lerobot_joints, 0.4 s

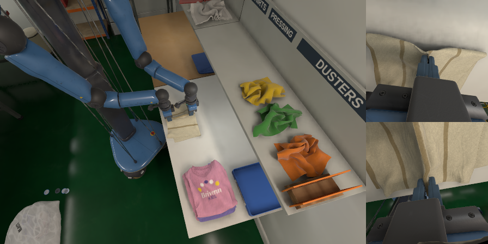R joints -49 15 68 -1 -79 -2, 384 124 56, 7 4 -100, 77 -63 3, 11. L joints 3 6 80 1 -85 48, 474 235 58, 2 -1 -100, 78 -63 3, 2. Torso joints 831. Base. Camera 830 -283 1002, -33 40 -86, 80 59 -3
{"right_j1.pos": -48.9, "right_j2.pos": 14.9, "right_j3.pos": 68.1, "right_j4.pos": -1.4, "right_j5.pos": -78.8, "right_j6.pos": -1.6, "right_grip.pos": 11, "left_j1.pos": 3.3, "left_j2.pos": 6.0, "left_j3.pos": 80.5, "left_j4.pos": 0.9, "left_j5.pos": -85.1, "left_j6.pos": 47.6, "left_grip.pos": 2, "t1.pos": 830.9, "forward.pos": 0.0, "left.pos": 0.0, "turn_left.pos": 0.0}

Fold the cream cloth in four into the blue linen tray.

{"right_j1.pos": -49.1, "right_j2.pos": 14.6, "right_j3.pos": 69.8, "right_j4.pos": -1.9, "right_j5.pos": -80.1, "right_j6.pos": -1.3, "right_grip.pos": 6, "left_j1.pos": 3.5, "left_j2.pos": 5.7, "left_j3.pos": 82.1, "left_j4.pos": 1.2, "left_j5.pos": -86.1, "left_j6.pos": 47.3, "left_grip.pos": 0, "t1.pos": 830.9, "forward.pos": 0.1, "left.pos": 0.0, "turn_left.pos": 0.0}
